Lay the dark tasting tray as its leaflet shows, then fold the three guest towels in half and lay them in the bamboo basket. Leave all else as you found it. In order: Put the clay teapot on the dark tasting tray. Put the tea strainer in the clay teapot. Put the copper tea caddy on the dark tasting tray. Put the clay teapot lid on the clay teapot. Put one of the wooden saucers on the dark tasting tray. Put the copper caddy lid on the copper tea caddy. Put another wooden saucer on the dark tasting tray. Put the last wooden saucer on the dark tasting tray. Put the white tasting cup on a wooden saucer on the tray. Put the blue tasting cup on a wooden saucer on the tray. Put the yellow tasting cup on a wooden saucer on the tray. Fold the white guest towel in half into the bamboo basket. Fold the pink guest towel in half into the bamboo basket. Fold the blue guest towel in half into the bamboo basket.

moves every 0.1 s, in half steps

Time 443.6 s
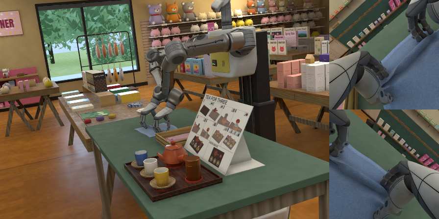C512 R457639797498600500411498455056t510501634i525573634m506572634r489568631e476536880 L478639759498600500596502527034t513481634i525431635m507429635r488441631e510522711

Rt503546496i498479494m500488496 Lt505454487i497525491m499515495r500491500
Rt503542494i499486496m500491498r500499500 L502504499t503465487i497521492m499514496r500501500
R496504495t504541488i499483496m500484498r500494500 Lt502476490i498517494m499511497r500505500
R497502497t502530488i498483497m500483498r500491500 L502504499t502475489i498518493m500511497r500506500
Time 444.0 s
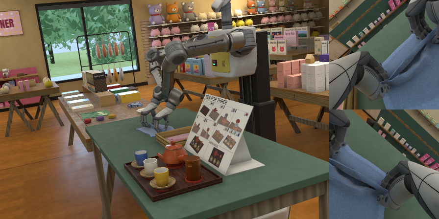C512 R457639797499600500411499455007t516533632i524555630m507557632r489568631e476536879 L478639759499600500596501527005t517462631i524443633m506439633r488439631e510523711

Rt501525489i498483496m499484497r500489500 Lt502473488i498519493m500512497r500506500
R502502499t502528488i498483494m498485496r500489500 L504504498t503471487i496519492m500512496r500506500
R504504500t503532487i500482493m499486496r500489500 Lt503470487i496520492m500513496r500505500
Rt503534486i500481493r500492500 Lt503468486i498522490m499513495r500505500
